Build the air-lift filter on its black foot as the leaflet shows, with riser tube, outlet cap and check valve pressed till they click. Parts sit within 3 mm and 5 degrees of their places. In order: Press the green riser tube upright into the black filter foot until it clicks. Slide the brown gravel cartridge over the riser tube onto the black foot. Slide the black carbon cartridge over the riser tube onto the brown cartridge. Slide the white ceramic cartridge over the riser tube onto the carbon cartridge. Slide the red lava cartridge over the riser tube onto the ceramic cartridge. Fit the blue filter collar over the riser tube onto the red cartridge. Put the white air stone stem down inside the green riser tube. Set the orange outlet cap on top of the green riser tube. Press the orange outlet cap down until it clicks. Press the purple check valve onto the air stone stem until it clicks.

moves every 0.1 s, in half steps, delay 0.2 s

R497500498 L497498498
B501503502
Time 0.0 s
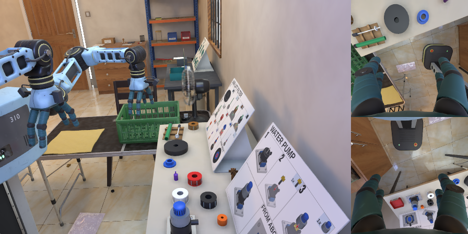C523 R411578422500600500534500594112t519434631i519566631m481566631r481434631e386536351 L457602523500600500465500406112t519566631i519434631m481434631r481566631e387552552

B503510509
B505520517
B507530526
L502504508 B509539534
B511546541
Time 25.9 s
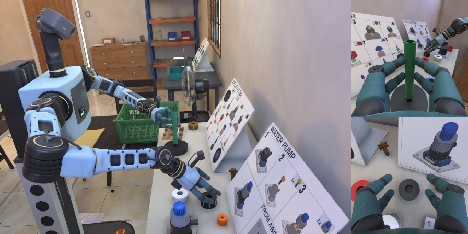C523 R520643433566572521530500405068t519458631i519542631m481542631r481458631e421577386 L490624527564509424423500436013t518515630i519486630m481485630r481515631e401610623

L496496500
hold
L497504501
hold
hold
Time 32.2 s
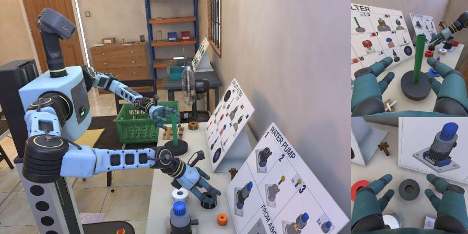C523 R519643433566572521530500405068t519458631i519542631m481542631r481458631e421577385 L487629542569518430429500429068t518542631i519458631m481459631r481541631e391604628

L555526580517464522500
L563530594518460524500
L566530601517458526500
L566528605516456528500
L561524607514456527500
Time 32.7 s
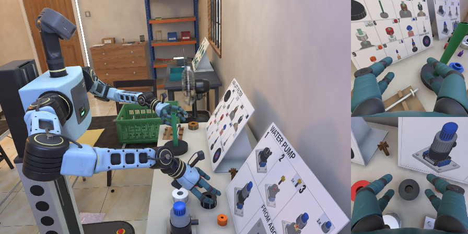C523 R519643433566572521530500405068t519458631i519542631m481542631r481458631e421576386 L497633555578533446443500418068t518542631i519458631m481459631r481541631e387615623

L555522604512456528500
L550520601511456525500
L542524582509462521500
L532534556505472515500
L521532531504482509500
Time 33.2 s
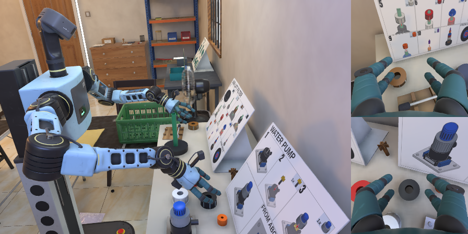C523 R520643434566572521530500405068t519458631i519542631m481542631r481458631e421576386 L510639577581552475470500405068t518542631i519458631m481459631r481541631e394621617

L511524513
hold
L499502502500498500500
hold
hold
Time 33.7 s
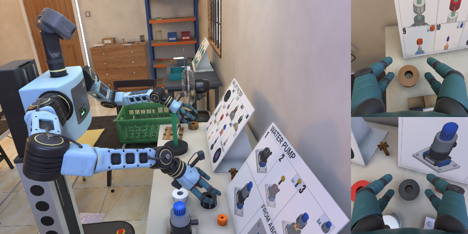C523 R520643433566572521530500405068t519458631i519542631m481542631r481458631e421576386 L513643581581556482478500403068t518542631i519458631m481459631r481541631e396623615

L500502500
L507516500
L513530501t500494500i500505500m500505500r500495500
L513540501
L509542501t500494500i500505500m500505500r500495500
L503530499t500495500i500505500m500505500r500495500
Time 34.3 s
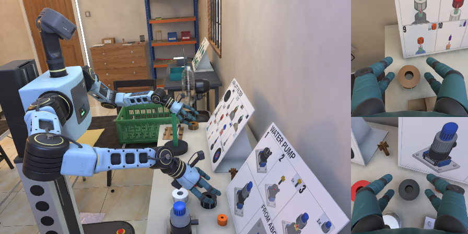C523 R520643433566572521530500405068t519458631i519542631m481542631r481458631e421576386 L514646581581556482478500402063t518539631i519460631m481460631r481540631e397623614

Lt500496500i500505500m500505500r500495500
hold
Lt500491499i500514498m500514498r500486498
Lt500486498i500522495m500523495r500477495
Lt500501501i500499500m500501500r500499500
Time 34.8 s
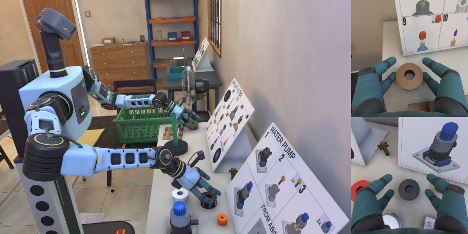C523 R520643433566572521530500405068t519458631i519542631m481542631r481458631e421576386 L515651581581556482478500402046t518531630i519469631m481467631r481533631e397625613

Lr500499500
L497498501
L497484501m500502500
L499468502r500497500
L499456502m500503500
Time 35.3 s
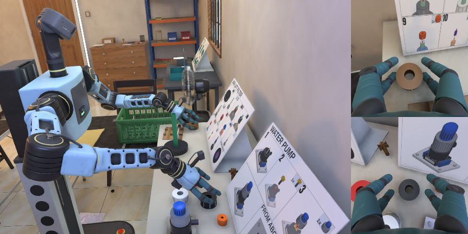C523 R520643433566572521530500405068t519458631i519542631m481542631r481458631e421576386 L515651581581556482478500402047t518532631i519469631m481466631r481534631e397625613

L497456501
L498466499r500496499
Lm500504499
hold
Lm500505499
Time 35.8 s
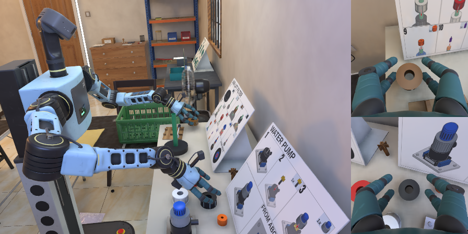C523 R520643433566572521530500405068t519458631i519542631m481542631r481458631e421576386 L515644581581556482478500402047t518532631i519468631m481466631r481533631e398623614

Lr500496500
Lm500505500r500495500
L498494499
L497476494503504495500m500505500
L496452484504508489500r500494499
L492434470508514479500m500506499
L489422455511520469500
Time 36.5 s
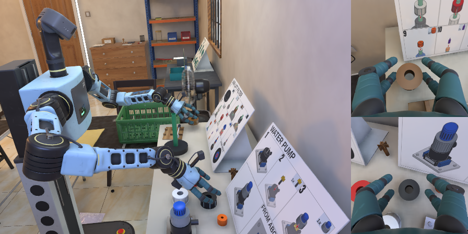C523 R520643433566572521530500405068t519458631i519542631m481542631r481458631e421576386 L515642580581555481477501403047t518532631i519468631m481467631r481534631e398622615

L488420445511526465500r500494499
L488420440512530463500
L490422437508534463500m500507499r500493499
L492420435504536465500
L495412430496540470500
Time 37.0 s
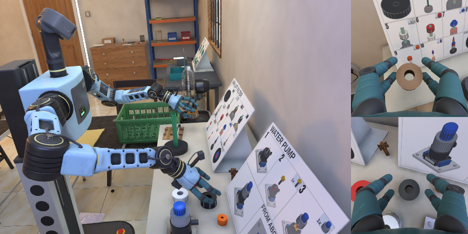C523 R520643433566572521530500405068t519458631i519542631m481542631r481458631e421576386 L514628572587542473466512407047t518532631i519468631m481467631r481533631e397621617

L495402425490540481500e536458521
L492396422489538498500e557458513
L487398419490534517500m500508499r500492499e573460501
L473410411495526532500
L454426404502520540500
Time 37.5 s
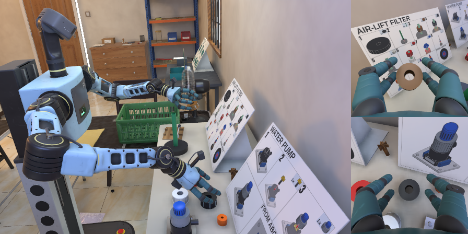C523 R520643434566572521530500405068t519458631i519542631m481542631r481458631e421576386 L513611558584526452447518417048t518532631i519468631m481467631r481533631e401615620

L434446395508512542500
L421466394511508537500
L413486394512506530500r500491499
L416506402511504525500m500509499
L435524425508504518500
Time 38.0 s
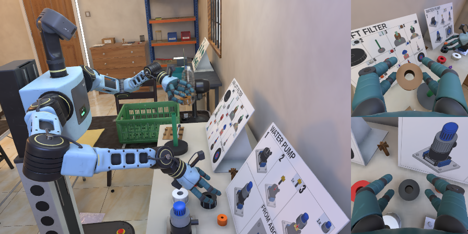C523 R520643433566572521530500405068t519458631i519542631m481542631r481458631e421576386 L502598537567547443434503425048t518532631i519468631m481467631r481533631e419609615

L458534453
L478530478503502506500
L488518493
hold
Lr500490498
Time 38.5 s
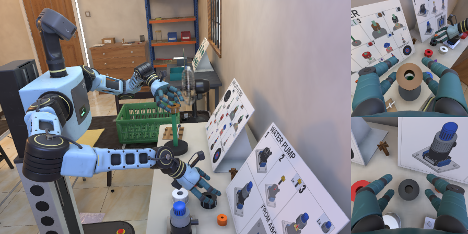C523 R520643433566572521530500405068t519458631i519542631m481542631r481458631e421576386 L492603525561556444432500426048t518532631i519468631m481467631r481533631e422610611

hold
Lm500510498
L499500502
L499504502
L499510502
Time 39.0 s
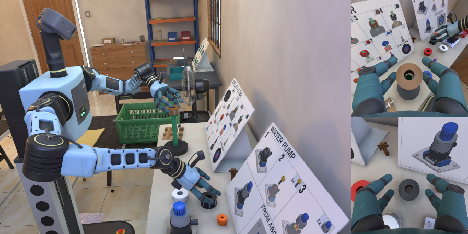C523 R520643433566572521530500405068t519458631i519542631m481542631r481458631e421576386 L492603525561557444432500426048t518532631i519468631m481467631r481533631e422610611

L499510502
L499510502r500489499
L496510502
L496510502m500511499
L497508501r500489498
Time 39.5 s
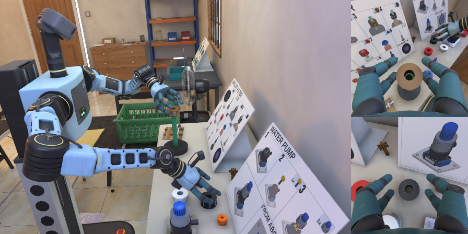C523 R520643433566572521530500405068t519458631i519542631m481542631r481458631e421576386 L492605525561557444432500426048t518532631i519468631m481467631r481533631e422610612

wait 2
Lr500489498
hold
Lm500512498
L496502502
L496520502
L496542502
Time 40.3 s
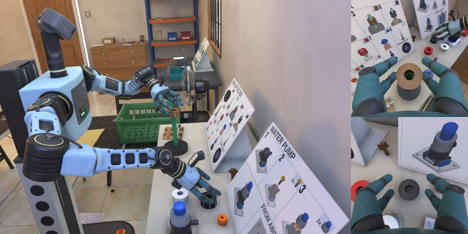C523 R520643433566572521530500405068t519458631i519542631m481542631r481458631e421576386 L492607525561557444432500426048t518532631i519468631m481467631r481533631e421611612

L497568501
L497584501r500488498
L497596501m500513497
L496600502
L496602502
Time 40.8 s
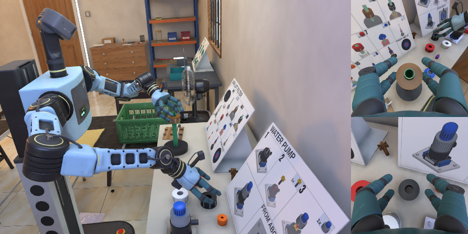C523 R520643433566572521530500405068t519458631i519542631m481542631r481458631e421576386 L492615525561557444432500427048t518532631i519468631m481467631r481533631e417614613

L496600502
L496596502
L497586501r500488497
L497568501
L497548501t500506499i500494500m500507498r500493498
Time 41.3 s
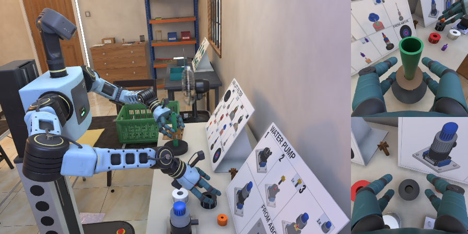C523 R520643433566572521530500405068t519458631i519542631m481542631r481458631e421576386 L492635525561557444432500427048t518532631i519468631m481467631r481533631e410619613

Lt500510499i500490500m500502499r500498499
L496512502t500508500m500501500r500500499
Lm500499500r500501500
Li500498500m500498500r500502500
Lm500497500r500503500
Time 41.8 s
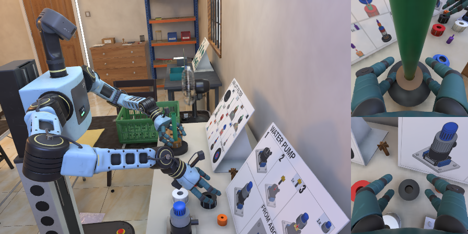C523 R520643433566572521530500405068t519458631i519542631m481542631r481458631e421576386 L492645525561557444432500427065t518541631i519460631m481466631r481534630e407622612

Lm500495500r500504500
Lm500494501r500505501
hold
Lm500497500r500503500
hold
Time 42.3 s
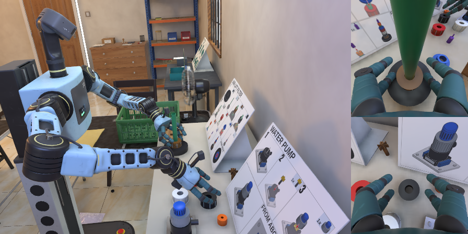C523 R520643433566572521530500405068t519458631i519542631m481542631r481458631e421576386 L492645525561557444432500427066t518541631i519459631m481459631r481540631e407621612

Lr500501500
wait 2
R506514506 L483486513
R513532510t500505500i500495500m500495500r500505500 L467474529500502500500
R515542511 L445466556500508500500
R509542508t500505500i500495500m500495500r500505500 L435466576503514502500
R503530506t500505500i500495500m500495500r500505500 L457460593506520506500
